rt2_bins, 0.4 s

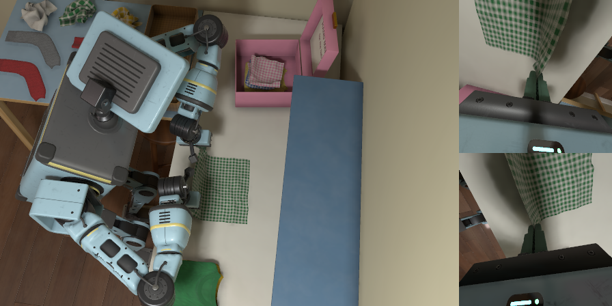R 365 -118 867, 18 7 -98, 98 -1 18, 2. L 366 116 868, 20 19 -96, -98 1 -20, 2. Base. Camera 578 -639 2399, -7 43 -90, 99 13 -1

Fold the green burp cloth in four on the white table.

0 111 128 105 128 139 129 255 111 128 106 124 140 127 255 128 128 128
